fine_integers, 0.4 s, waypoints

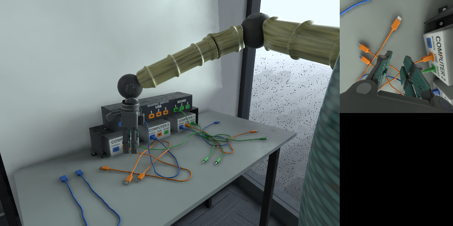R 761 107 76, 4 6 -100, 88 -47 0, 32. Camera 79 353 430, 81 -50 -30, -53 -85 -2
76103,10728,7634,-26665,-15988,-926,3157

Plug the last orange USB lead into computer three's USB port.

73235,11944,7627,-22318,-22173,-176,3159
